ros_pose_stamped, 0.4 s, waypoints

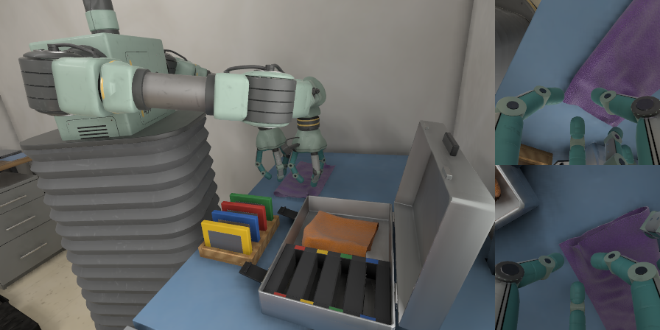R 492 74 860, 0 0 -100, -27 96 0, 36, tips 0 -26 147, 22 13 147, -22 13 147. L 395 115 860, 10 -3 -99, 67 74 5, 36, tips 0 26 147, 22 -13 146, -22 -13 147. Base. Camera 440 -687 1204, -15 92 -35, 99 12 -11
right_pose: {position: {x: 0.4917, y: 0.0736, z: 0.8596}, orientation: {x: 0.135, y: -0.991, z: 0.001, w: 0.000}}
right_gripper: {position: 0.0357}
right_thumb: {thumb_x: 0.0000, thumb_y: -0.0260, thumb_z: 0.1467}
right_index: {index_x: 0.0222, index_y: 0.0131, index_z: 0.1470}
right_middle: {middle_x: -0.0224, middle_y: 0.0129, middle_z: 0.1470}
left_pose: {position: {x: 0.3952, y: 0.1152, z: 0.8602}, orientation: {x: 0.359, y: 0.932, z: 0.005, w: 0.052}}
left_gripper: {position: 0.0357}
left_thumb: {thumb_x: 0.0000, thumb_y: 0.0261, thumb_z: 0.1466}
left_index: {index_x: 0.0225, index_y: -0.0128, index_z: 0.1464}
left_middle: {middle_x: -0.0220, middle_y: -0.0127, middle_z: 0.1466}
base: {forward: 0.0000, left: 0.0000, turn_left: 0.000}

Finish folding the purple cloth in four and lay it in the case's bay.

right_pose: {position: {x: 0.4912, y: 0.0744, z: 0.8598}, orientation: {x: 0.136, y: -0.991, z: 0.001, w: 0.000}}
right_gripper: {position: 0.0356}
right_thumb: {thumb_x: 0.0000, thumb_y: -0.0263, thumb_z: 0.1467}
right_index: {index_x: 0.0222, index_y: 0.0128, index_z: 0.1472}
right_middle: {middle_x: -0.0225, middle_y: 0.0131, middle_z: 0.1470}
left_pose: {position: {x: 0.4027, y: 0.1033, z: 0.8605}, orientation: {x: 0.359, y: 0.932, z: 0.003, w: 0.053}}
left_gripper: {position: 0.0355}
left_thumb: {thumb_x: 0.0000, thumb_y: 0.0262, thumb_z: 0.1466}
left_index: {index_x: 0.0225, index_y: -0.0129, index_z: 0.1463}
left_middle: {middle_x: -0.0221, middle_y: -0.0129, middle_z: 0.1466}
base: {forward: 0.0000, left: 0.0001, turn_left: 0.000}
